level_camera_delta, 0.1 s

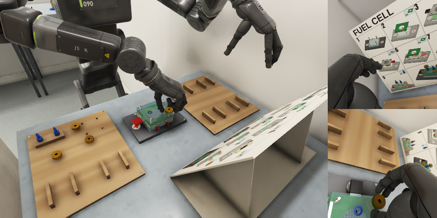R 27 385 467, 0 100 1, 99 0 17, 28, tips 15 26 125, 24 68 126, 6 69 126, -10 40 64, -22 39 58. L 242 211 490, -1 100 0, -80 0 59, 96, tips 15 12 123, 21 -106 124, 4 -106 125, -13 -107 122, -28 -105 102. Base. Camera 446, 2 64 77, 100 -3 0

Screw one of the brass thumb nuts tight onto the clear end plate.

R501500500499463499501t500500500i500500500m500500500r500500501l500500500 Lt500500500i500500500r500501500l500500500 B500500500
